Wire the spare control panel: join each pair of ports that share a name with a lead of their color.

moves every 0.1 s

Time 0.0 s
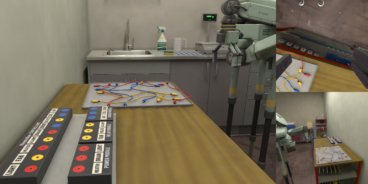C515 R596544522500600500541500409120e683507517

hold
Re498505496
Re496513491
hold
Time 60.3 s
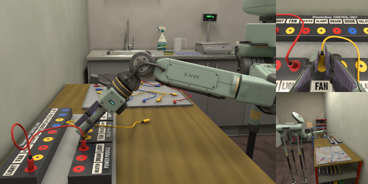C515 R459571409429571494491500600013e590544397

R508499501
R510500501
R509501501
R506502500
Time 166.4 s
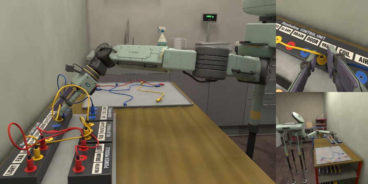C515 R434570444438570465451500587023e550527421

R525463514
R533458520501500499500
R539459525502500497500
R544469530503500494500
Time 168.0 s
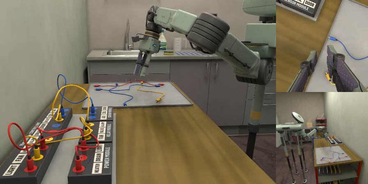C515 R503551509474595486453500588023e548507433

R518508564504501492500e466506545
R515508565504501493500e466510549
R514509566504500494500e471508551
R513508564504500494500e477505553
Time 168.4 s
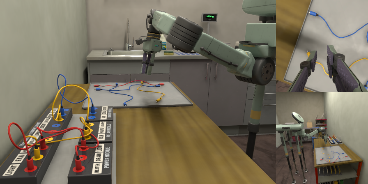C515 R510554536484598491454501589023e535509454

R513508563504500494500
R513508564504501494500
R513508564504501494500
R514507564504501494500
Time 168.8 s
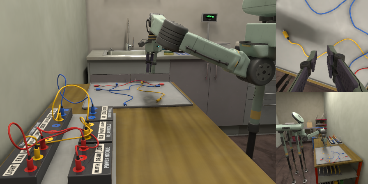C515 R516557563493600495454501589023e529511477

R513509564504500495500
R512515560504500495500
R511522556504500495500
R509533544504500496500
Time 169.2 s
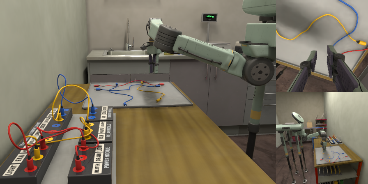C515 R522563588502600499454501589023e528515499

R505539529503500498500
R501534514
R500523505
R500511501
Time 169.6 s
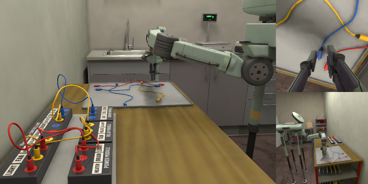C515 R524577596504600501454500589023e527522505

R500503500
hold
hold
R500503499500505500500
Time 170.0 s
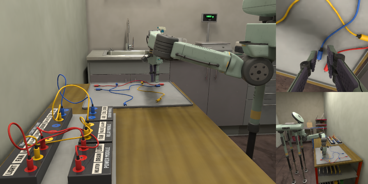C515 R524577596504600502455500589023e527523505

R500507499500509500500
R501512499500513500500
R501514499500514500500
R501514499500510500500
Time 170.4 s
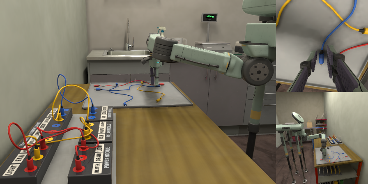C515 R524582596504600501472500596023e526525505

R501512499
R500507500500501500500
hold
hold
R500500500500500500489
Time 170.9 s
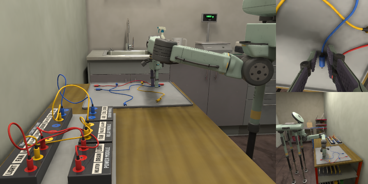C515 R524585596504600501474500597023e526527505

hold
hold
hold
hold
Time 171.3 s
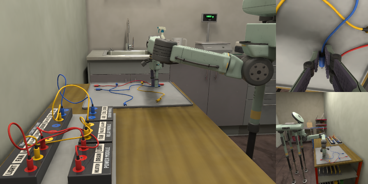C515 R524585596504600501474500597013e526527505

hold
R499493499500500501500
R496484498499500502500
R492468496498501505500
R489455495498503508500
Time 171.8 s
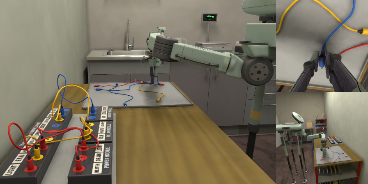C515 R523578595501600500474500597013e527523505

R486444493498506510500
R483440491497509512500
R481439491497512514500
R480438491498514514500
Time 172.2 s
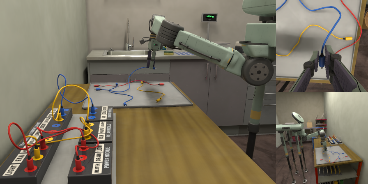C515 R516554592483599498487500599013e532508504

R479438491499516514500
R480441491499516515500e507483490
R480441491500516515500e506486489
R480439490501516515500e505488485
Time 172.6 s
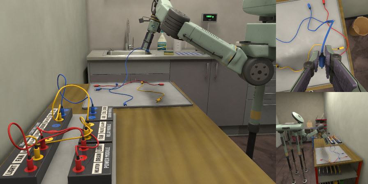C515 R507528588463593504510500599013e535498500

R482439484502515515500e503490480
R485444477503514514500e503490471
R488450465503512512500e499497462
R494460455503509510500e497503457
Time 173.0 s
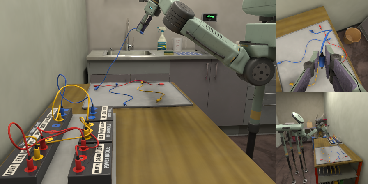C515 R501504578448584517530500595013e536495488

R499472445502505507500e499505449
R504483439501501505500e503505445
R508492436501499503500e508505442
R510497435500497501500e513506442
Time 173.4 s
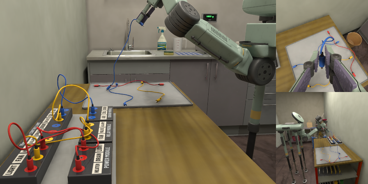C515 R502495554441578522535500594013e537497465

R511500435500497500500
R511500435500496500500
R511500434500496500500e524509445
R511500435500497500500e532506445
